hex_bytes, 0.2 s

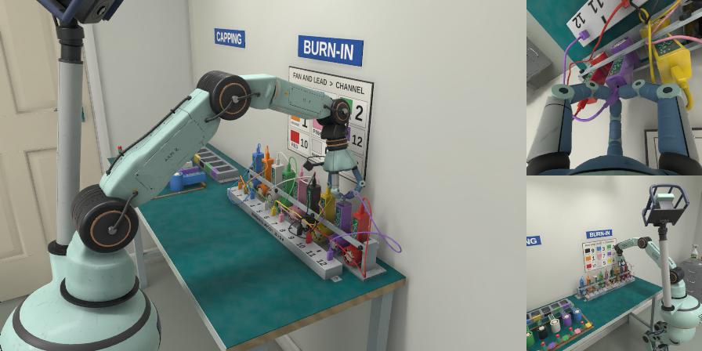R 231 508 1099, 16 97 -20, 53 8 84, 12, tips 0 -13 132, 14 8 132, -10 8 132. Base. Camera 683, 0 37 93, 100 1 0

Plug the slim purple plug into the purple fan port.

7CF7E580B7B96AC867FFD800800800800800800800800800800800800
